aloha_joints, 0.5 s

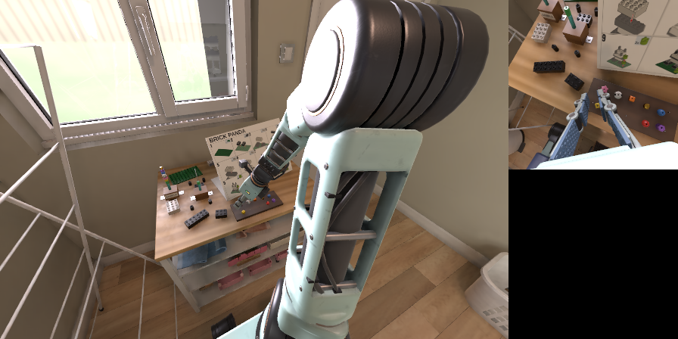R joints 46 9 27 133 41 28 -89, 448 -43 74, 38 26 -89, 56 -83 0, 21. Torso joints 146. Base. Camera -1 99 597, 72 -33 -60, -42 -91 0
[0.797, 0.158, 0.463, 2.318, 0.716, 0.497, -1.551, 0.15, 0.146, 0.000, 0.000, 0.000]

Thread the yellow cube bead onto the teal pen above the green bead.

[0.822, 0.167, 0.455, 2.332, 0.722, 0.502, -1.619, 0.15, 0.146, 0.000, 0.000, 0.000]
